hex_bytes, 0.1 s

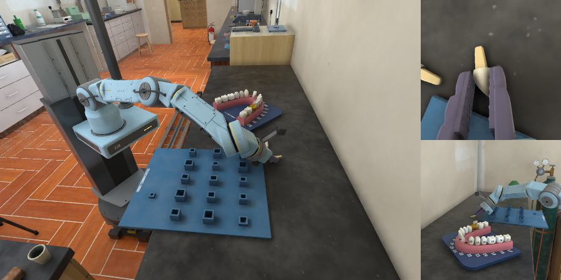R 176 467 498, 71 66 27, 39 -5 -92, 16. Camera 491, -4 61 79, 100 6 0

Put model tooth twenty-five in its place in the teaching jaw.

8127BF77A82273F79DFFF
